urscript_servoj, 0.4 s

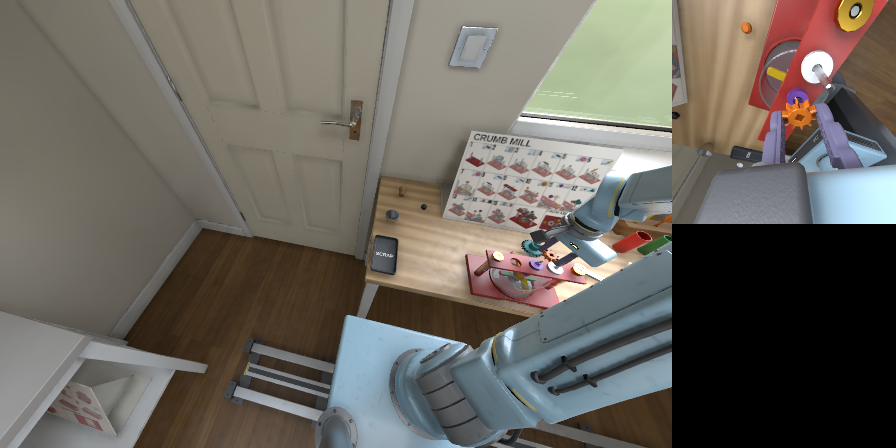R joints 50 20 18 115 -23 53 12, 411 -250 169, 0 0 -100, -80 -60 0, 32. Torso joints 461. Base. Camera 12 201 660, 58 14 -80, 23 -97 0
servoj([0.8756, 0.3574, 0.3184, 2.0073, -0.4009, 0.9272, 0.2149])
rq_move(142)
set_torso([0.461])
set_base([0.000, 0.000, 0.0000])

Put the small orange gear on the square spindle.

servoj([0.8639, 0.3550, 0.3049, 2.0318, -0.3889, 0.8992, 0.2721])
rq_move(255)
